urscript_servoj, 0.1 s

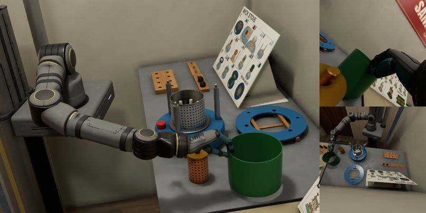R joints 85 99 82 72 -9 24 -89, 602 -297 118, 66 17 -74, 73 12 68, 0, tips 11 35 103, 19 46 105, 4 45 105. Torso joints 566. Base. Camera 613 -1189 734, -17 87 -46, 99 14 -10
servoj([1.4919, 1.7237, 1.4311, 1.2534, -0.1503, 0.4187, -1.5564])
rq_move(255)
set_thumb([0.011, 0.035, 0.103])
set_index([0.019, 0.046, 0.105])
set_middle([0.004, 0.045, 0.105])
set_torso([0.566])
set_base([0.000, 0.000, 0.0000])

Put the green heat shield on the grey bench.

servoj([1.4912, 1.7523, 1.4352, 1.2474, -0.1600, 0.4170, -1.5876])
set_thumb([0.015, 0.049, 0.098])
set_index([0.018, 0.039, 0.102])
set_middle([0.004, 0.034, 0.099])
